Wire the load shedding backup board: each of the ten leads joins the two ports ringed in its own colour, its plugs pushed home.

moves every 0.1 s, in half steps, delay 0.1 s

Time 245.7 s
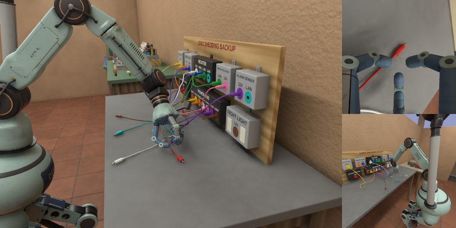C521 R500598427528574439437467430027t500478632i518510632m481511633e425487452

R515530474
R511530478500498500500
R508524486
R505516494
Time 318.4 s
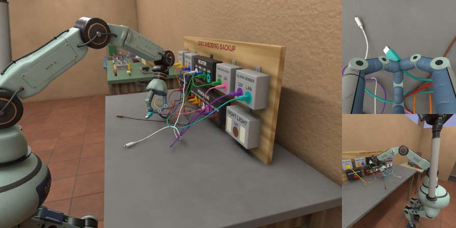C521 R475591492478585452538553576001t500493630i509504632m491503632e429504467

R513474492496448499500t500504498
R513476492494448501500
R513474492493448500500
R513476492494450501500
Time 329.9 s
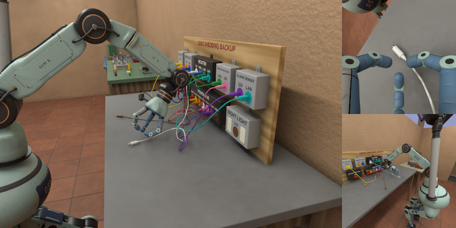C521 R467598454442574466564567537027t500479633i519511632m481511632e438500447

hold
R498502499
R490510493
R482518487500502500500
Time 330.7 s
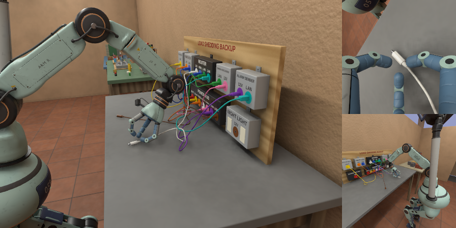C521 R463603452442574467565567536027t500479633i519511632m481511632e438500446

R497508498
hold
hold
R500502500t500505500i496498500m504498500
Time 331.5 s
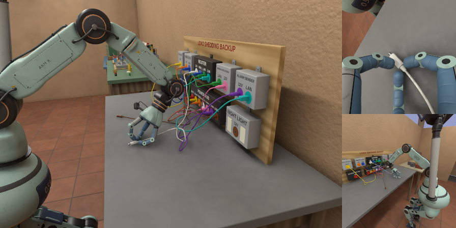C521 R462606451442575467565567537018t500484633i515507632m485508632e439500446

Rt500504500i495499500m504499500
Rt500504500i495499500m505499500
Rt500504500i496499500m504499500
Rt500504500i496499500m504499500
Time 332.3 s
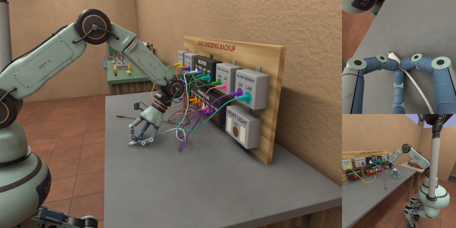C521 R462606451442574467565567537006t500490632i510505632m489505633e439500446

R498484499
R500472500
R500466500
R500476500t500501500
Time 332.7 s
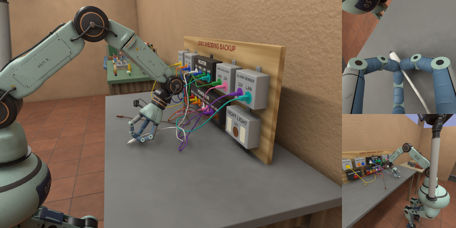C521 R462601451442574467565567537004t500491631i510504632m490504632e437497445

hold
Rt500501500
hold
R500496500t500502499i494498497m506498497
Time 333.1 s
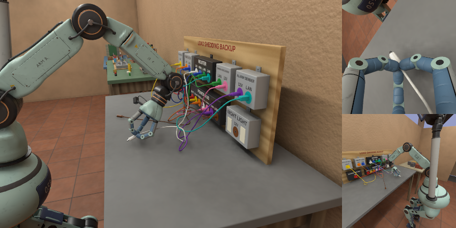C521 R462600451442574467565567537003t500492631i510504632m490504632e436497445

R499478502502498497500t500504497i491496494m509496494
R499462504503492492500t500505497i490496493m510495493
R497460508502480491500i490495493
R498468513499468492500
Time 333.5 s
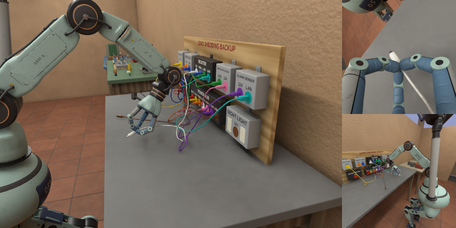C521 R462594452446577465565564540002t500493630i509504632m490504632e433493445

R498478519497458490500
R499484522494452491500t500504498
R499488522493452492500
R502492521495450494500
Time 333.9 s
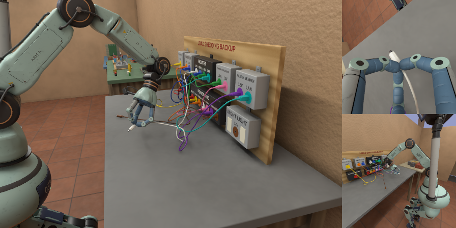C521 R462590455465579449553561558002t500494630i509504632m490504632e426488448

R503494522495450494500
R505494524495452494500
R506494522493450492500
R506494522493450492500
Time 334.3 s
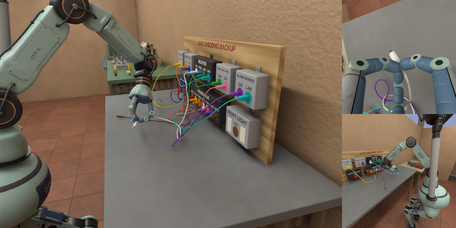C521 R464588460491577437532562572002t500494630i509504632m490504632e420485453

R506496522495450494500
R507496520494450495500
R510496520492452494500
R510498520492452494500
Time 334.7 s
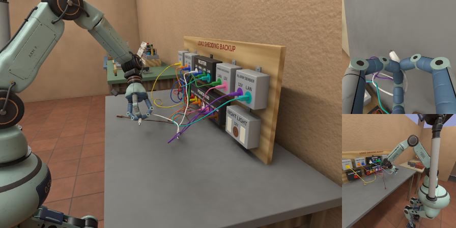C521 R467587465522573436503566575002t500494630i509504632m490504632e413481456

R507498520494450495500
R507498520495450496500
R507498520495450496500
R506498519494450495500
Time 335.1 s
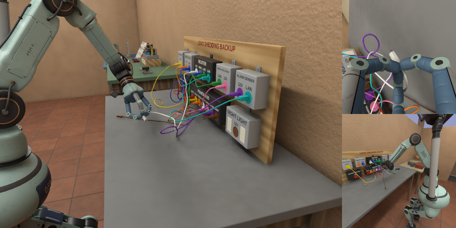C521 R469587469544570444480569570002t500494630i509504632m490504632e409478455

R506498519492450497500
R508498519492450497500
R510498520494450498500
R510498520494452498500
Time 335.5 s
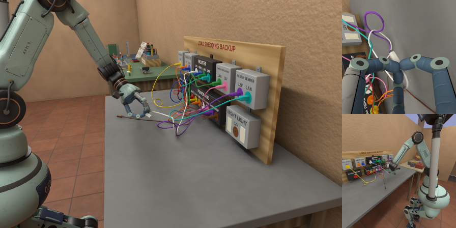C521 R472586475566566464455573551002t500494630i509504632m490504632e405474452

R512496521492450497500
R512496524491450496500
R514496525491450496500
R515496524491452496500
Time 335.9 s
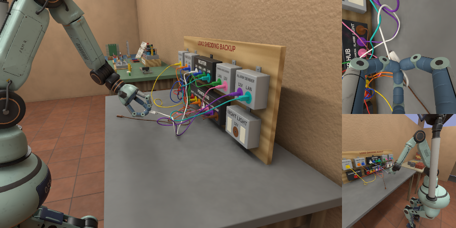C521 R475585480577562487442577526002t500494630i509504632m490504632e403472448

R514498525491452496500
R512500527489450494500
R511502526489454494500
R515504524490460497500
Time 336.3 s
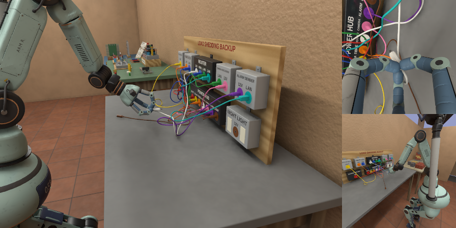C521 R478585486580560508440580502002t500494630i509504632m490504632e403471445

R525508526491468496500
R535512526494476495500
R536512525
R533510519501498498500
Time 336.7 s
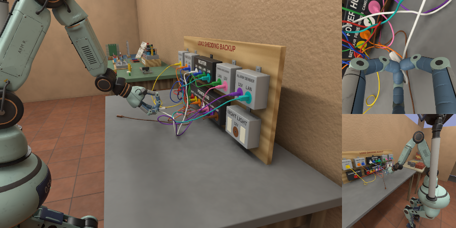C521 R484587492578559521444581484002t500494630i509504632m490504632e407473445

R520506510
hold
hold
hold
hold
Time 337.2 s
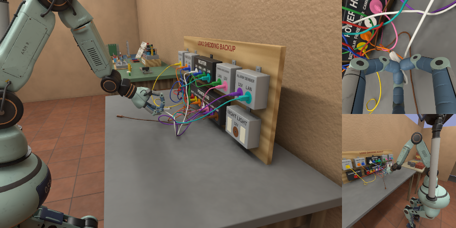C521 R487588494578558522444581485002t500494630i509504632m490504632e410475447

R510494507
R519488514500498500500
R526486515
R531486515500496500500
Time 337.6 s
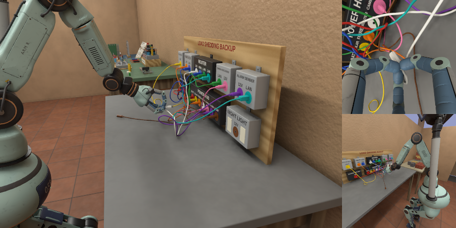C521 R490587496578558522444581484002t500494630i509504632m490504632e410476447

R535488516499496502500
R539492514
R542494514500498500500
R545494513500496500500
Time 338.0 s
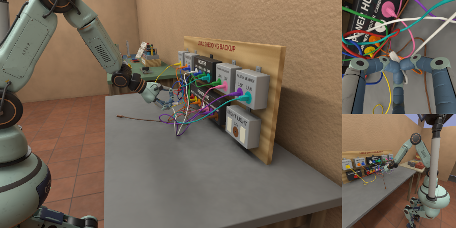C521 R499584499577559524444581482002t500494630i509504632m490504632e413477448

R546496512
R546500512
R544500511
R543500509
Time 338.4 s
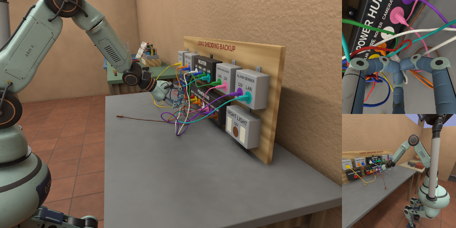C521 R508584502577559525444581481002t500494630i509504632m490504632e416480449

R541500508
R538502509
R535502506
R529502504
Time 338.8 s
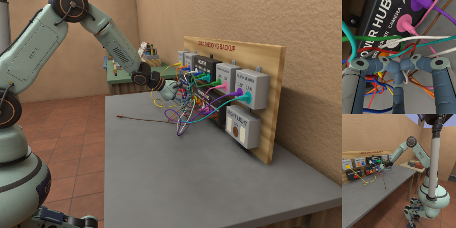C521 R517584503577559524444581481002t500494630i509504632m490504632e421484450

R516500502
hold
hold
hold
R504512501
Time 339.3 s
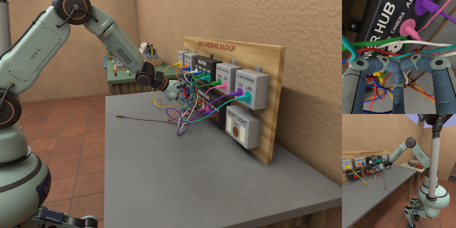C521 R520585504577559525444581482002t500494630i509504632m490504632e422485451

R506524502
R506530502500500503500
R506526499
R503516500
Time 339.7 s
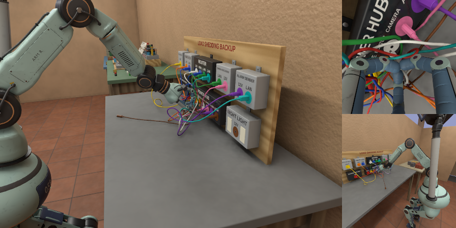C521 R521589504577559525444581482002t500494630i509504632m490504632e425488452

R503506500
hold
hold
R506500502
R512500504499498502500
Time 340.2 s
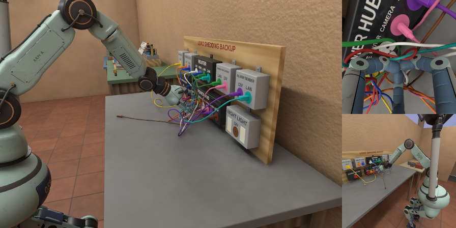C521 R521591504576560525443580482002t500494630i509504632m490504632e426489452

R515502504
R513502502
R513502502
R512502504
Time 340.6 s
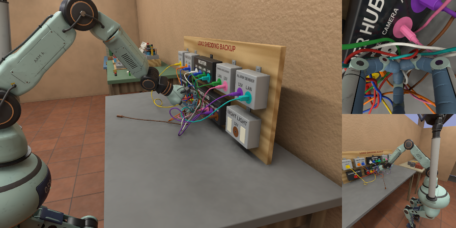C521 R524590505576560525443580481002t500494630i509504632m490504632e427490453

R510500503
hold
hold
hold
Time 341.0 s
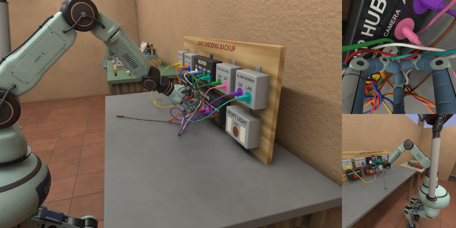C521 R525590505576560525443580481002t500494629i509505632m490504632e427491453

hold
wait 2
R510502503
R515502504
R519500504
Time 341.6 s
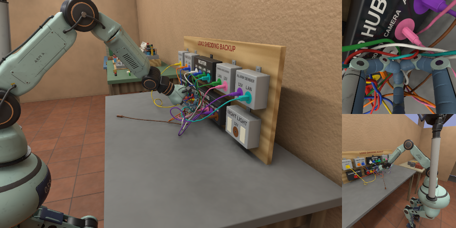C521 R525591505576560525443580481002t500495629i509505632m490505632e427491453

R521500506
R522502507
R524502508
hold
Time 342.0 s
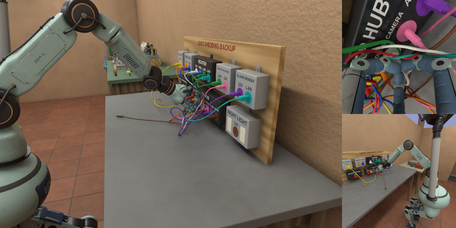C521 R526590505576560525443580481002t500495628i509506632m490506633e428492453

R516502505
hold
hold
R509502502t500500501i491494495m509494494
R500502500t500493503i498498498m502498497
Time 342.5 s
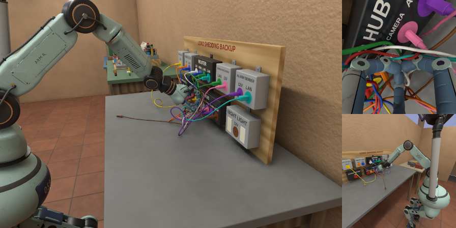C521 R527590505576560525443580481002t500496628i509507632m490506632e428492453

R497502500t500486505i507502500m495503500
R496500499t500484504i510505500m492506500
R490496497t500485504i511506502m491507501
R486494495t500490501i509506502m492505501
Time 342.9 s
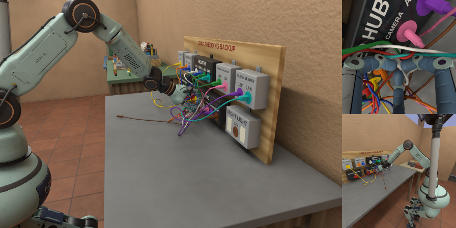C521 R526590505576560525443580481014t500484632i512507631m487507632e428491453

R478488493t500494500i507504501m494504500
R467484491i504503501m496503501
R454480488t500499500i501501500m498502500
R442480484t500501500i498499500m502499500
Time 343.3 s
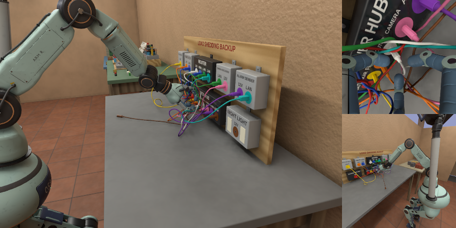C521 R520588503576560525443580481034t500475633i522513633m478513633e423485451

R432482481i497498500m503498500
R424486478t500502500
R422488477t500502500i498499500
R424484478t500502500m501499500
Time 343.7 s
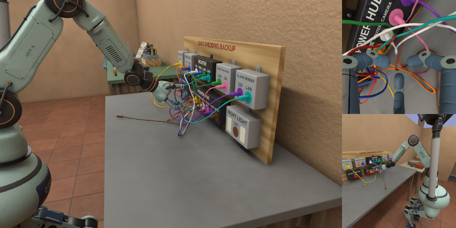C521 R507584500576560525443580481030t500476633i520511633m480512633e416479448

R445470484501500498500t500502500
R468456493502496497500
R470456503494484501500
R465466514484470508500
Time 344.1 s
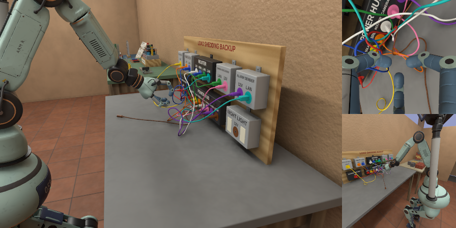C521 R494577497577558527445581481027t500478633i519511633m481511633e407472442

R462484521479460512500
R460498523476454512500
R460506523476450512500
R460506523478450513500
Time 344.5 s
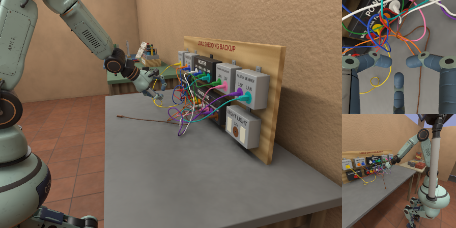C521 R485573501563568537448573455027t500479633i519511633m481511633e401468437

R462506521480448513500
R462508521484446511500
R461508519488446509500
R460508520491444508500
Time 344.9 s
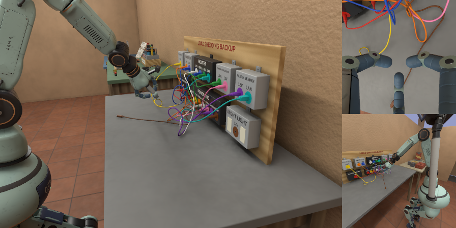C521 R476576506540579546466560427027t500479633i518511633m481511633e400467435

R460510517492442507500
R458514516495442506500
R456516515498444506500
R455516514500444507500
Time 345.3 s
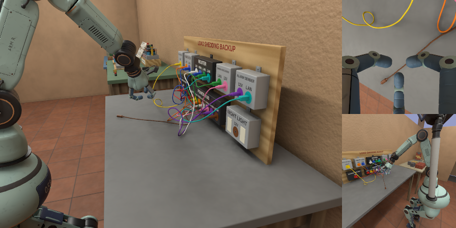C521 R466578510514583553497554416027t500479633i518511633m481511633e404469436

R456516512501444508500
R458518513502442507500
R460520513504442508500
R464520511504444508500
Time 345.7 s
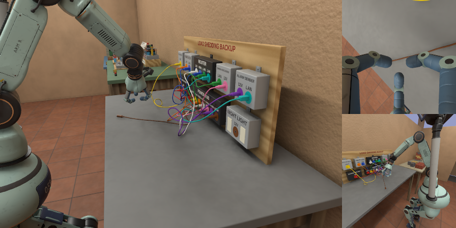C521 R455582513486583554530555422027t500479633i518511633m481511633e410473440

R469522512505444506500
R473524512505446506500
R478526513505448506500
R478528513505452506500
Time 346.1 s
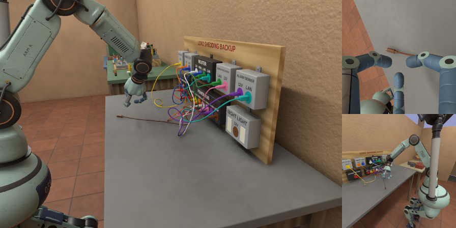C521 R448586515461580546556560443027t500479633i518511633m481511633e418480447

R476532512504458508500
R476536512503466510500
R476538512498478509500
R476532512498488506500
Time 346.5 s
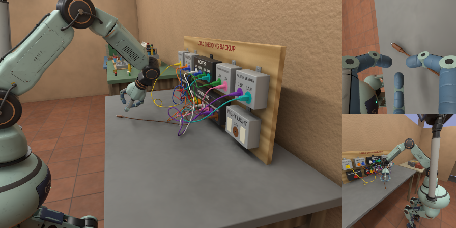C521 R442593518444576532568565465027t500479633i518511633m481511633e425490455

R484518508499494504500
hold
hold
hold
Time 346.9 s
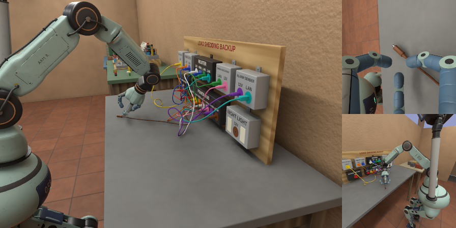C521 R438598519439574528567567469027t500479633i518511633m481511633e426494458

R490512507498496499500
R481524516500492497500
R478532516
R480530510500498500500
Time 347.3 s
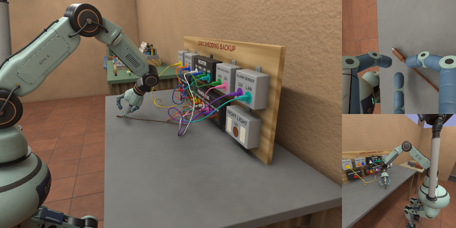C521 R435602522439575526569566471027t500479633i518511633m481511633e426496461

R485524506
R492516504
R497508500
hold
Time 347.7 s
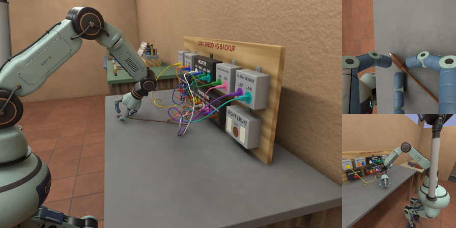C521 R433605523439575525569566471026t500479633i518510632m482510632e427497463

hold
R500504500t500505500i496498500m504499500
R500506500m504498500
R500508500i495498500m504499500
Rt500504500i495499500m504499500
R499506502t500504500i495499501m505500501
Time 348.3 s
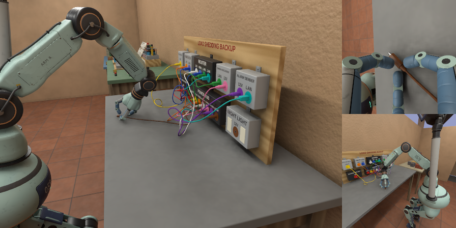C521 R433606522439575525569566471018t500483633i516507632m484507632e427497463

Rt500504500i495499500m505500501
Rt500504500i495499500m505500501
Rt500505500i495499500m505499500
Rt500502500i497500500m503501500
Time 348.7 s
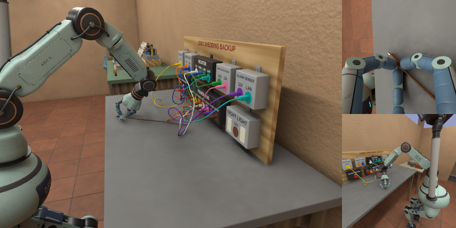C521 R433606523439575525569566471008t500488633i511504632m488504633e427497463

Rt500501498i497500498m504500498
Rt500503497i495498496m506499496
hold
R498496499t500502499m505499497
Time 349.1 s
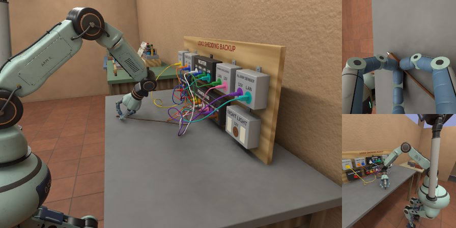C521 R433606523439575525569566471006t500489632i510504633m489504633e427498463

R498486499t500501500
R500472500
R500466500
R500478500i495499496
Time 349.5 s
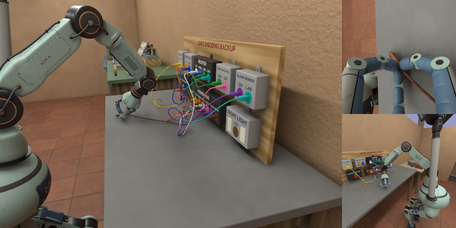C521 R433603523439575525569566471005t500490631i510504633m490504632e426496462

R500492500
hold
hold
R502478497503502500500t500502500i492497495m507497495
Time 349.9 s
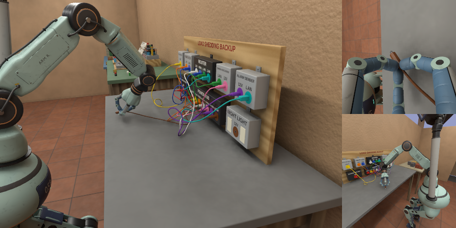C521 R433600523439575525569566471005t500490631i510504632m490504632e425494461

R508458489505506496500t500504498i490496492m509496493
R518458469506518499500m510496492
R529470451505532504500t500505497i490496493m511496493
R538480436505542506500
